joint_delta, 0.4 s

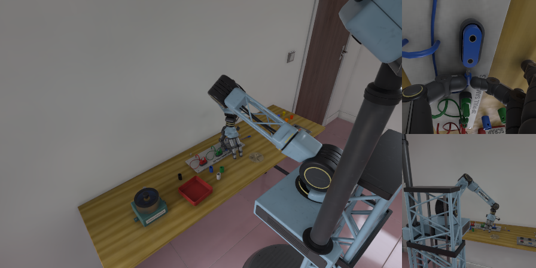R joints -11 68 -42 91 62 61 120, 721 -147 17, -11 24 -97, -99 -3 10, 5, tips 0 -16 157, 30 99 174, 0 12 160, -30 100 174. Torso joints 586. Base. Camera -171 717 1051, 65 -48 -59, -62 -79 -5

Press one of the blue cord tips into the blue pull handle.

R500500500500500500499502t500499500i500500500m500501500r500500500 B500500500
